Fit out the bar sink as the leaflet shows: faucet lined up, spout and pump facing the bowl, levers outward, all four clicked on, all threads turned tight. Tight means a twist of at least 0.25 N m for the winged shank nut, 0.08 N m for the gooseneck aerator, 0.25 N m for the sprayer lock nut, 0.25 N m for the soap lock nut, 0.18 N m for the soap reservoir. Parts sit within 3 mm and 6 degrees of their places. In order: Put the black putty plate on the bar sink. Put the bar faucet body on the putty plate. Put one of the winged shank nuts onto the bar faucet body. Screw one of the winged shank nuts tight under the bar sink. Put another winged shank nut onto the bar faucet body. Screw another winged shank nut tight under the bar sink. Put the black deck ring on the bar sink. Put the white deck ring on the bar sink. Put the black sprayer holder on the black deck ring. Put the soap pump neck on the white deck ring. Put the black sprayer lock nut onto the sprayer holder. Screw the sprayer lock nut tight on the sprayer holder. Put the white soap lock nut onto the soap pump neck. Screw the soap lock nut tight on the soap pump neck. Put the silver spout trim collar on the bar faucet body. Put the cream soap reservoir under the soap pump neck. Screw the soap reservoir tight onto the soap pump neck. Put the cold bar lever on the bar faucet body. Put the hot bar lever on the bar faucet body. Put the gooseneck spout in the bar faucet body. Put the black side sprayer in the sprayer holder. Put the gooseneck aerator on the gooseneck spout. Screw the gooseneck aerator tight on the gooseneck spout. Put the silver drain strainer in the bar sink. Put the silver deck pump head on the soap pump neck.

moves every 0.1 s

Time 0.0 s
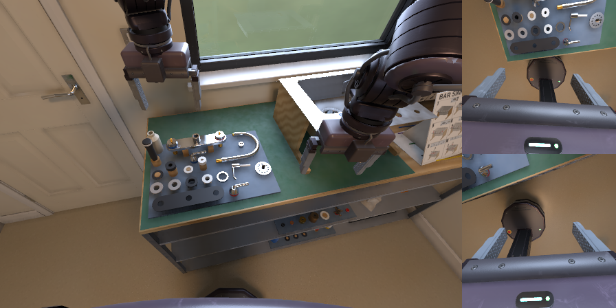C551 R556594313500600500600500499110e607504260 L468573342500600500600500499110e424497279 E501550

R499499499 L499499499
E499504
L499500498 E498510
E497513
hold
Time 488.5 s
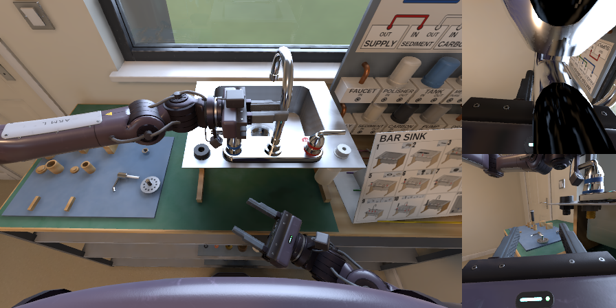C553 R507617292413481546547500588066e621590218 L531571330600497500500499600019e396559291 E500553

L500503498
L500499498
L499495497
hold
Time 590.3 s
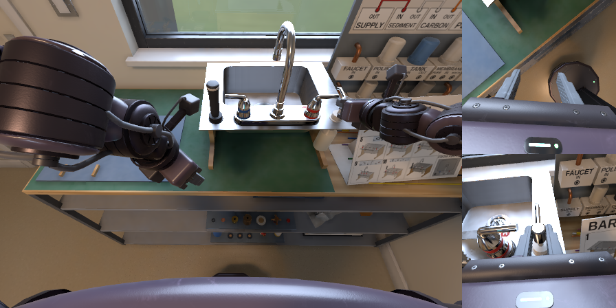C553 R583595367500547588600500501021e632561245 L479596308515594531573511432060e396518280 E500553

R498517499
R499520499
R499517500
R498513500
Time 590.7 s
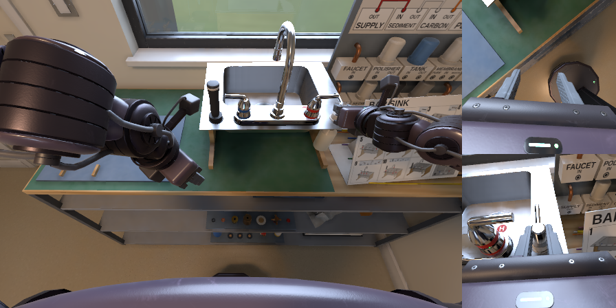C553 R583600367500546589600500500021e632562245 L479596308515594531573511432060e396518280 E500553

R498509499
hold
hold
R498504499
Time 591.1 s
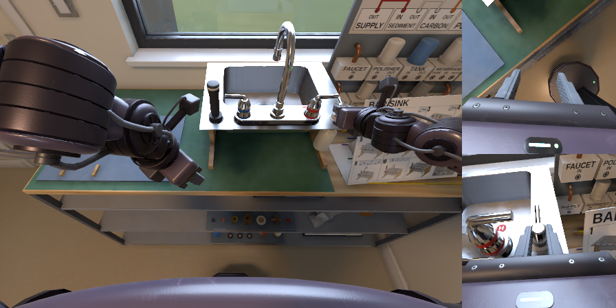C553 R583600367500546589600500500021e632563245 L479596309515594531573511432060e396518280 E500553

R498499499
R498498499
hold
hold
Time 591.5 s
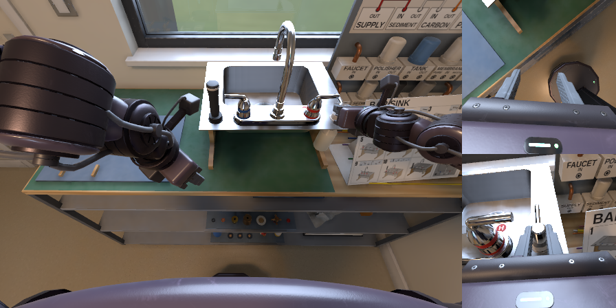C553 R583600366500547588600500500021e632562244 L479596308515594531573511432060e396518279 E500553

R498517499
R498533500500500500510
R498537499
hold
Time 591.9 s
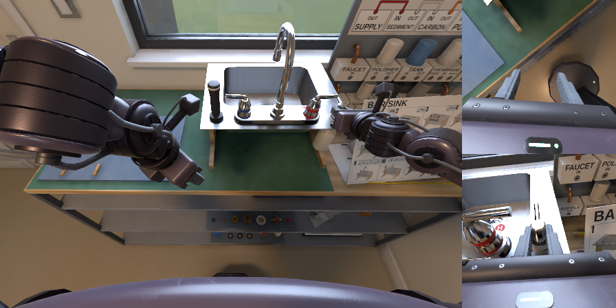C553 R583602369501541591600500499025e632565247 L479596309516594532573511433060e397518282 E500553

hold
R501530498
R502527491
R502523484
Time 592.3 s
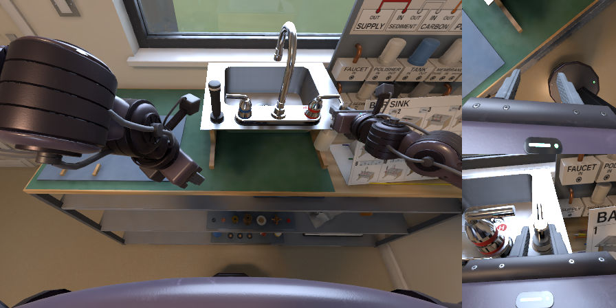C553 R583602367501541591600498500030e633563244 L479596309516594531573510432060e397518280 E500553

R501516473
R501510465
R501506469
R501491482
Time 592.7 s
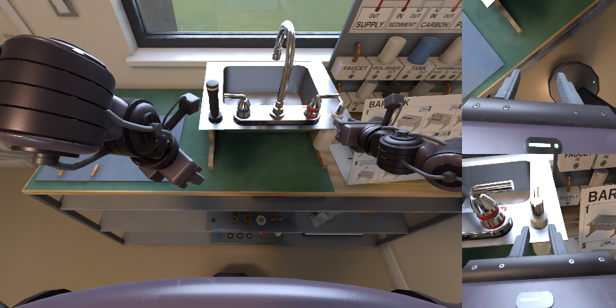C553 R582603355500547589600499500031e632548239 L479596308515594531573511433060e395518279 E500553

R499494489
hold
hold
hold
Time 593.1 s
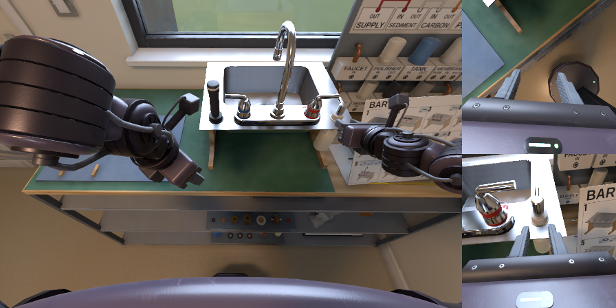C553 R583603354500547588600500500031e633544237 L479596308515594531573511432060e396518279 E500553

hold
hold
R504496495500500500530
R509492492e498482490
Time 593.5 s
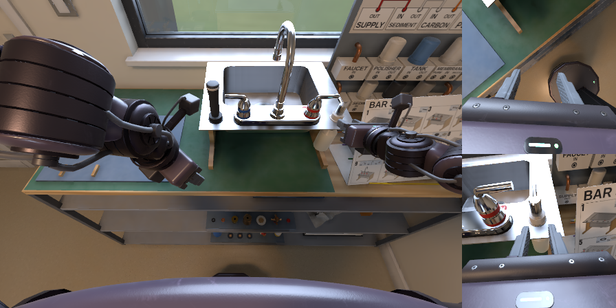C553 R584602353500547588600500500031e632542236 L479596308515594531573511432060e396518279 E500553

R515488488
R519486485
R521485483
R521485484
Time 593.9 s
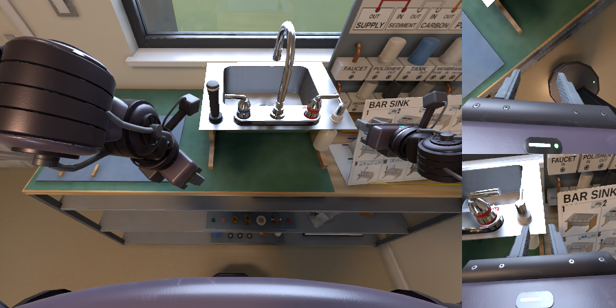C553 R592597347500547588600500500031e628527228 L479596308515594531573511432060e396518279 E500553

R517487488 L499500499
R511491491
R505496495
hold
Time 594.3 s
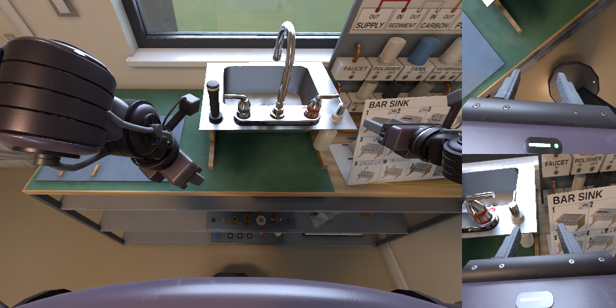C553 R598593344500547588600500501061e624519223 L479596308515594531573511432060e396518280 E500553

hold
hold
hold
hold
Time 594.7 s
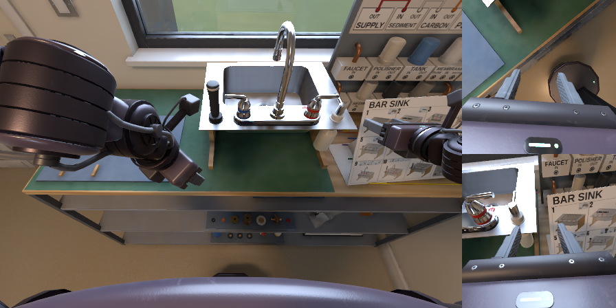C553 R598593344500547588600500500061e624519222 L479596308515594531573511432060e396518280 E500553

hold
hold
hold
hold
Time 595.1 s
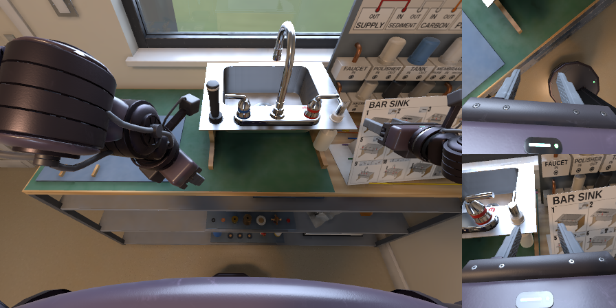C553 R598593344500547588600500500061e624519222 L479596308515594531573511432060e396518280 E500553

done
